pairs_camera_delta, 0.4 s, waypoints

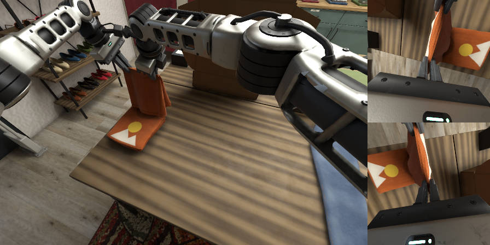R -110 -174 552, -10 28 95, 37 -88 30, 7. L -218 -211 583, 37 43 82, -37 88 -30, 7. Base. Head 0 49. Camera 1339, 0 -66 -75

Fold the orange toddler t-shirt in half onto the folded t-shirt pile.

R: position x=-14 y=+27 z=-17 rotation rx=-3.5 ry=-1.2 rz=+1.0 grip=-1 | L: position x=-15 y=+28 z=-17 rotation rx=-3.7 ry=-1.2 rz=+0.9 grip=-1 | base forward=+0 left=+0 turn_left=+0.0 | head pan=+0.1 tilt=+0.0
